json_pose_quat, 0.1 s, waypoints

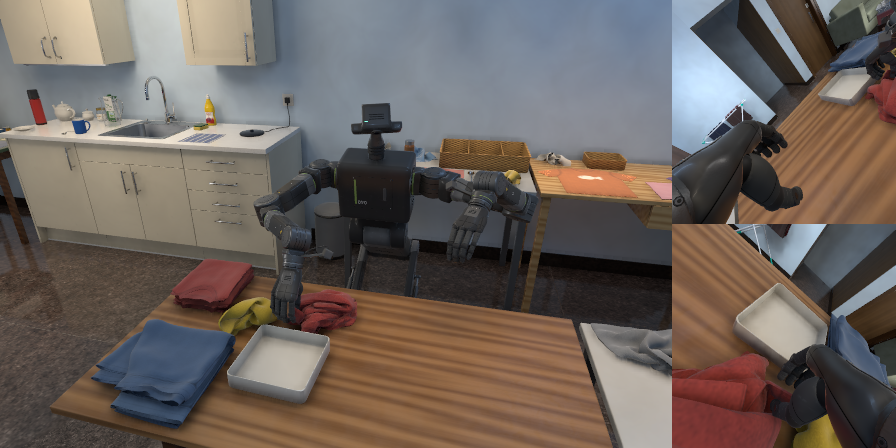R 692 -102 55, -8 0 -100, 100 1 -8, 29, tips 15 25 124, 21 68 125, 4 69 125, -13 69 122, -28 71 109. L 568 340 252, 24 -8 -97, -91 32 -25, 60, tips 15 -10 124, 21 -85 126, 4 -85 125, -13 -85 122, -28 -87 109. Base. Camera 1679 341 843, -87 -27 -42, -29 96 -2
{"right": {"position": [0.692, -0.102, 0.055], "rotation": [0.028, -0.703, -0.710, 0.030], "gripper": 0.029, "thumb": [0.015, 0.025, 0.124], "index": [0.021, 0.068, 0.125], "middle": [0.004, 0.069, 0.125], "ring": [-0.013, 0.069, 0.122], "little": [-0.028, 0.071, 0.109]}, "left": {"position": [0.568, 0.340, 0.252], "rotation": [0.074, -0.573, 0.809, -0.105], "gripper": 0.060, "thumb": [0.015, -0.010, 0.124], "index": [0.021, -0.085, 0.126], "middle": [0.004, -0.085, 0.125], "ring": [-0.013, -0.085, 0.122], "little": [-0.028, -0.087, 0.109]}, "base": [0.000, 0.000, 0.000]}

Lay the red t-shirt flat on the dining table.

{"right": {"position": [0.693, -0.101, 0.050], "rotation": [0.028, -0.703, -0.710, 0.029], "index": [0.021, 0.069, 0.125], "ring": [-0.013, 0.070, 0.122]}, "left": {"rotation": [0.075, -0.576, 0.808, -0.104], "little": [-0.027, -0.087, 0.109]}, "base": [0.000, 0.001, 0.000]}
